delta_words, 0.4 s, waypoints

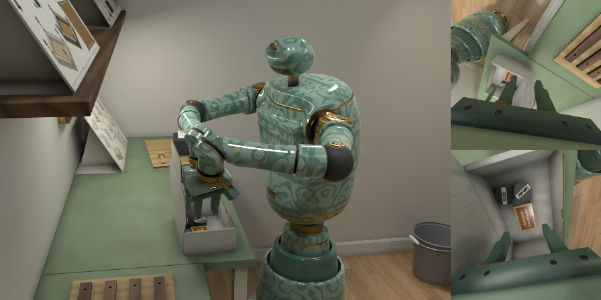R -62 656 1351, 2 100 -6, 97 -1 23, 64. L -40 575 1143, -8 94 34, -88 9 -46, 36. Base. Camera 766, 1 33 94, 100 -2 0

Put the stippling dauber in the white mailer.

R left 19 up 29 away 110 tipaway 1 close 3 L right 0 tipaway 0 B500500500
